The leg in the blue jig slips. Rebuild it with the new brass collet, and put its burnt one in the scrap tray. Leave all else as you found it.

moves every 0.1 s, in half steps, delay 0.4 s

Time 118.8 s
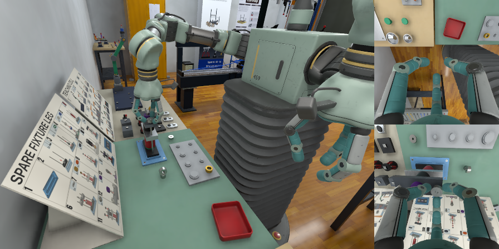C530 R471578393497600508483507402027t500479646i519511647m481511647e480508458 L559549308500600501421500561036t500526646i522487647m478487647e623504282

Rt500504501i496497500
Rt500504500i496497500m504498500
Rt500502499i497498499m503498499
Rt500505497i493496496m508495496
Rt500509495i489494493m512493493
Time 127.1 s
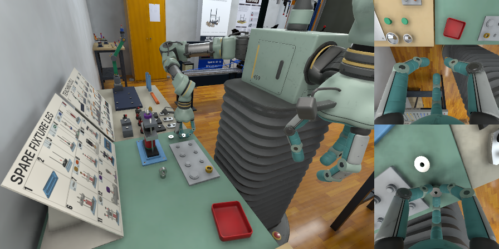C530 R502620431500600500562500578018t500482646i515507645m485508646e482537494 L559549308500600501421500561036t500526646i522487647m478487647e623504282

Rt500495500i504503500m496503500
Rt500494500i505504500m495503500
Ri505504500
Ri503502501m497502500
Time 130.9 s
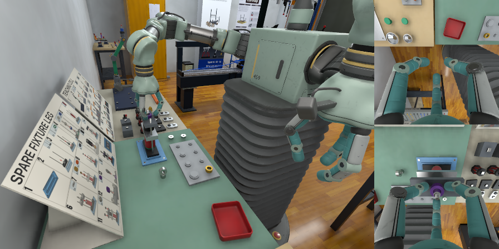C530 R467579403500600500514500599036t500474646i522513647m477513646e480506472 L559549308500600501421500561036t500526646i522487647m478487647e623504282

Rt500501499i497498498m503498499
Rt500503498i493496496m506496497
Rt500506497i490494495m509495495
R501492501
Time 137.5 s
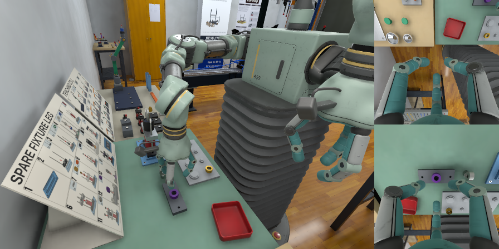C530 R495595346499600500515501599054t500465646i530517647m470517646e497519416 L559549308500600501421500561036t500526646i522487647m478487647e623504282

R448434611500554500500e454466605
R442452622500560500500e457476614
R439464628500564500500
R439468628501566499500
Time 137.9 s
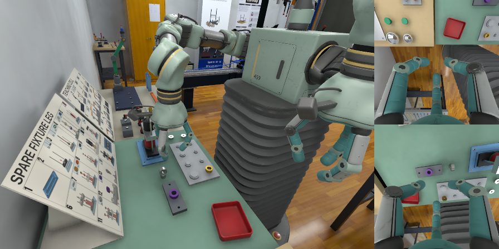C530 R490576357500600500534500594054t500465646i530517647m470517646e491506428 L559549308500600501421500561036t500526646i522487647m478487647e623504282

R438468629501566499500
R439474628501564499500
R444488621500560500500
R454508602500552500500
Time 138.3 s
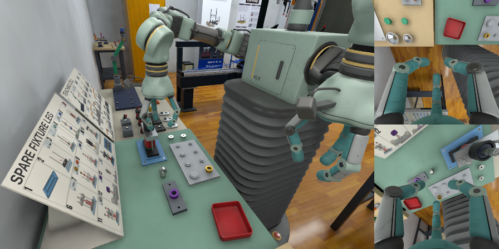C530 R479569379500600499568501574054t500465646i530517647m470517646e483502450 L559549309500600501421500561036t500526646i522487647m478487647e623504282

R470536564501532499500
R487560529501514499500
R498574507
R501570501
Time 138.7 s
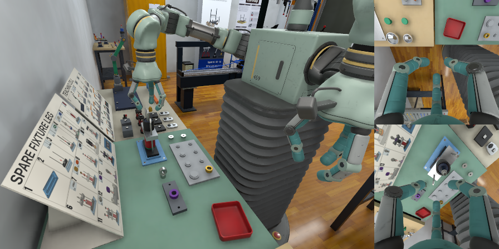C530 R468566400500600499590501543054t500465646i530517647m470517646e481502470 L559549309500600501421500561036t500526646i522487647m478487647e623504282

R501560501
R503548503
R503538503
R503526503
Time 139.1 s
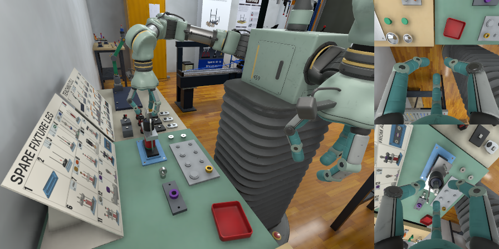C530 R467578404501600500593499537054t500465646i530517647m470517646e479509473 L559549308500600501421500561036t500526646i522487647m478487647e623504282

R501514501
hold
hold
hold
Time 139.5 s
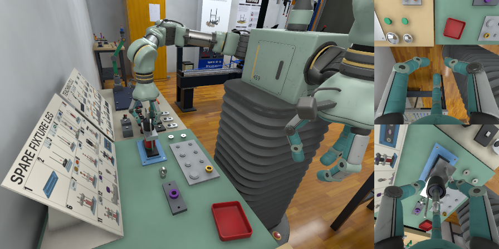C530 R467586404500600500593500537054t500465646i530517647m470517646e479514472 L559549309500600501421500561036t500526646i522487647m478487647e623504282

hold
Rt500506500i495497500m505498500
Rt500509500i492496500m508496500
Rt500504499i495497499m505497499
Rt500503500i497498500m502499500
Rt500501500
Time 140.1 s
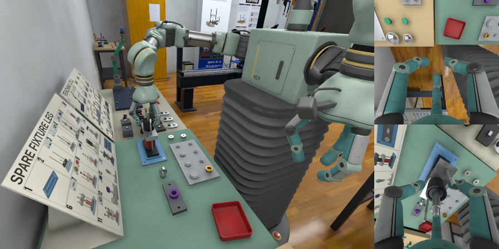C530 R467587404500600500593500537051t500467647i529517647m471517646e479515472 L559549308500600501421500561036t500526646i522487647m478487647e623504282

Rt500506499i493496498m506496498
Rt500510497i488493495m512493496
Rt500511496i486492494m514492494
R501490504
R501470504
R501448504i488494495m512493495
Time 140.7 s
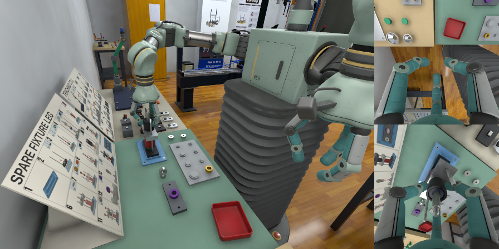C530 R467587404500600500593500537039t500473647i524513647m475514646e479515472 L559549308500600501421500561036t500526646i522487647m478487647e623504282

R501428501t500507498i491496497m509495497
R503420503t500507497i490495496m510494496
R501416501t500509497i489494496m511493496
R501416501t500510496i487493495m513492495
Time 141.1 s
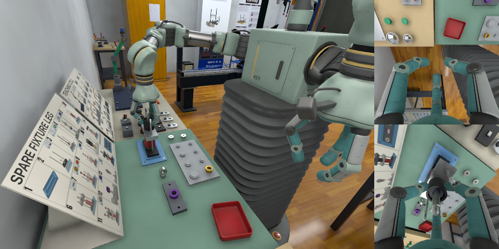C530 R466584404500600500593500537038t500473646i523513646m476514646e479512473 L559549308500600501421500561036t500526646i522487647m478487647e623504282

R500416494
R499424476
R497454433
R494488392
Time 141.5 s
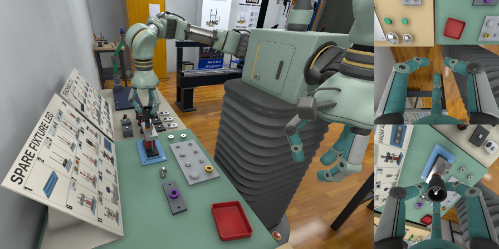C530 R467570404500600500593500537038t500473646i523513646m476514646e481503473 L559549308500600501421500561036t500526646i522487647m478487647e623504282

R493518368
R491534367
R492554382
R493572404
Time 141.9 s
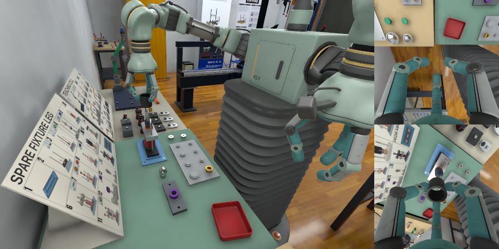C530 R466559397500600500593500537038t500473646i523513646m476514646e482498462 L559549309500600500421500561036t500526646i522487647m478487647e623504282

R496592435
R497602459
R499608482
R500606494
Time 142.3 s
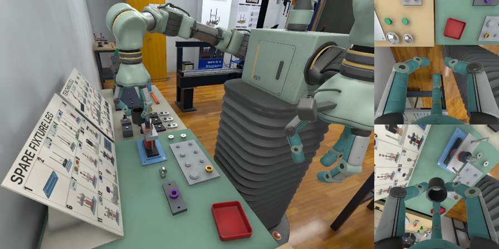C530 R464566373501600500593499537038t500473646i523513646m476514646e486505438 L559550308500600501421500561036t500526646i522487647m478487647e623504282

R503606500
R501604501
R503600503
R501590504
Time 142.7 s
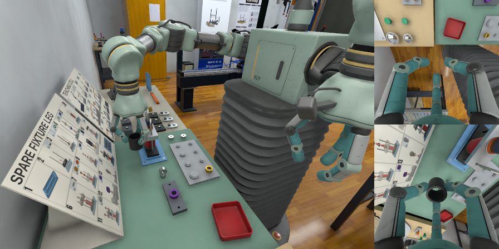C530 R463585365501600500593499537038t500473646i523513646m476514646e487518431 L559549308500600501421500561036t500526646i522487647m478487647e623504282

R501570504m514493494
R501552504
R503536503
R503526503
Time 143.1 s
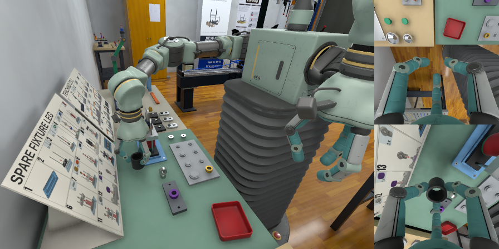C530 R463604365501600500593499537038t500473646i523513646m476514646e488530429 L559549308500600501421500561036t500526646i522487647m478487647e623504282

hold
hold
hold
Rt500509497i489493495m512493495
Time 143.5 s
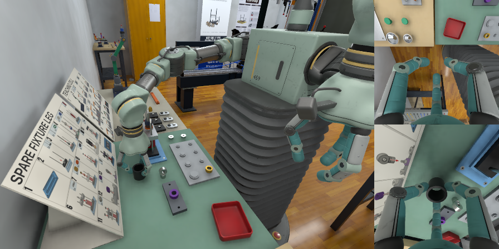C530 R463614365501600500593500537038t500474646i523513646m476514646e489536428 L559549308500600501421500561036t500526646i522487647m478487647e623504282

Rt500504499i495497498m506497498
Rt500499500i500501500m499500500
Rt500498500i501501500m498501500
Rt500497500i502501500m498501500
Ri502501500
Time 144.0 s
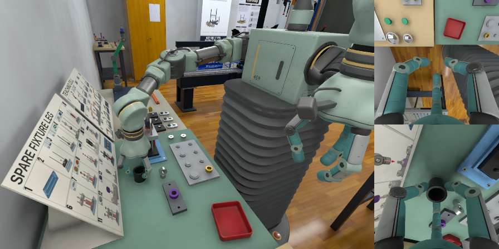C530 R463616365500600500593500537038t500473646i523513646m476514646e489537428 L559549308500600501421500561036t500526646i522487647m478487647e623504282

Rm499501500
Rt500499500i502501500
Rt500499500
R501482504
R501460504t500499500
R503432503
R503410503
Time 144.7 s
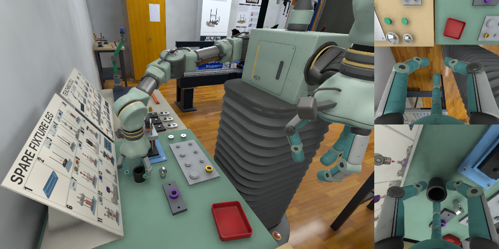C530 R463616365500600500593500537046t500469646i527516647m473516646e489536428 L559549308500600501421500561036t500526646i522487647m478487647e623504282

R503394503
R503384503
R503382506500500500500
R503380509
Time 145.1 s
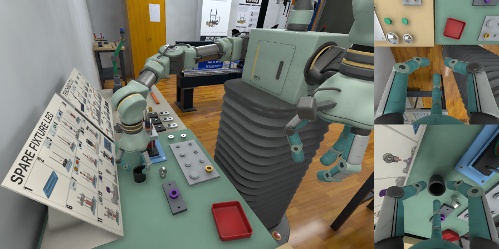C530 R463606365500600500593500537047t500468646i527516647m473516646e488530430 L559549308500600501421500561036t500526646i522487647m478487647e623504282

R504382524
R506386544
R507402577
R509424605
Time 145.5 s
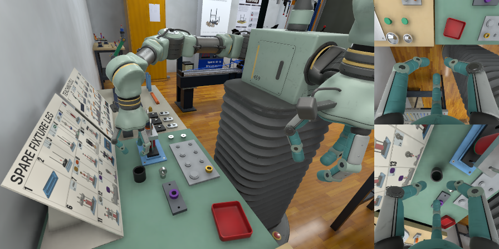C530 R463585365500600500593500537047t500468646i527516647m473516646e487516432 L559549308500600501421500561036t500526646i522487647m478487647e623504282

R512450628
R511472639e477482635
R512498630e482504626
R512522613e488516606
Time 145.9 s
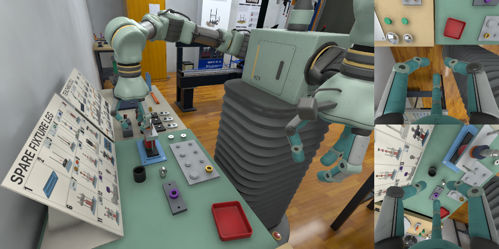C530 R464567376500600500593501537047t500468646i527516647m473516646e484503445 L559549308500600501421500561036t500526646i522487647m478487647e623504282

R510546577e492528569
R505562540e491540531
R501572513
R500572503
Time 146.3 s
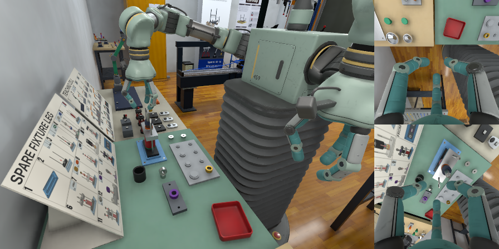C530 R466566399500600499593501537047t500468646i527516647m473516646e481501469 L559549309500600501421500561036t500526646i522487647m478487647e623504282

R501566501
R503554503
R503542503
R501530504
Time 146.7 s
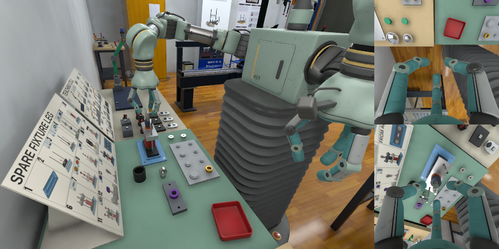C530 R466578404500600500593500537047t500468646i527516647m473516646e479509473 L559549308500600501421500561036t500526646i522487647m478487647e623504282

R501520501
hold
hold
hold
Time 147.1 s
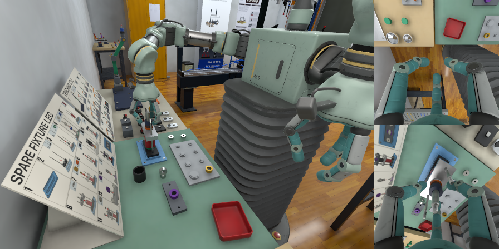C530 R467587404500600500593500537047t500468646i527516647m473516646e479514473 L559549308500600501421500561036t500526646i522487647m478487647e623504282

hold
Rt500506500i495497500m504497500
Rt500512500i490494500m510494500
Rt500512500i490494500
Rt500501499i498499499m502499499
Rt500503498i495497497m504498498
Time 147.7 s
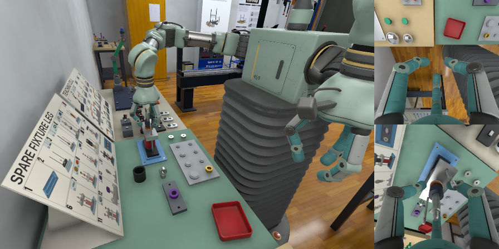C530 R467588404500600500593500537047t500468646i527516647m473516646e478515473 L559549308500600501421500561036t500526646i522487647m478487647e623504282

Rt500504498i495497497m505497497
R501492504i496498499m504497499 L497498508
R501472504i496498499m505497499 L481500524
R501450504t500504499i495497498m506497498 L458504546
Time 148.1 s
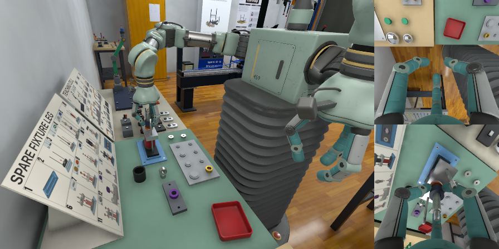C530 R467588404500600500593500537028t500478646i519511646m480511646e478515473 L559549308500600501421500561036t500526646i522487647m478487647e623504282

R501434501t500505498i494497497m507496497 L433506572
R501426501i494497498 L415510593
R500422503 L403512604499500501500
R503422509t500505498i494497498 L399512608
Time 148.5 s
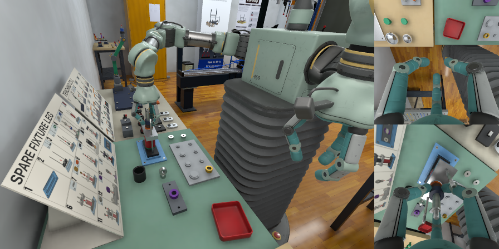C530 R467586404500600500593500537025t500479646i517510645m482511646e479513473 L557550310500600501421500561036t500526646i522487647m478487647e618502282

R506424530 L400512610
R513434557i493496497m507495497 L400512610
R518454594t500506498 L400512610
R522476621m508495496 L400512610
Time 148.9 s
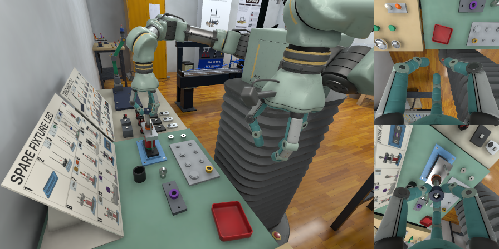C530 R466573404500600500593500537024t500480646i517510646m482511646e480505474 L541552326501600499421501561036t500526646i522487647m478487647e594494286

R523490636i493497497 L399514608e370496584
R523494639 L399514608
R524494638i492496496m509495496 L400514607
R526494633t500507497i491496496m509494496 L400512604
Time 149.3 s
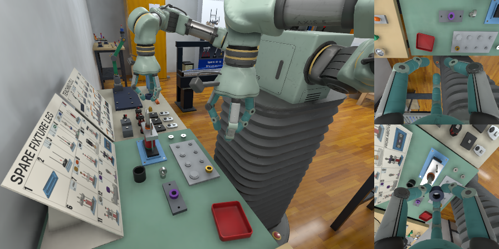C530 R469563415500600500593500537024t500480646i517509645m482510646e483499488 L523555345501600500421501561036t500526646i522487647m478487647e568492296

R526494628 L400512604
R523494614 L400512604
R518494588 L400514604
R513494557 L400514601
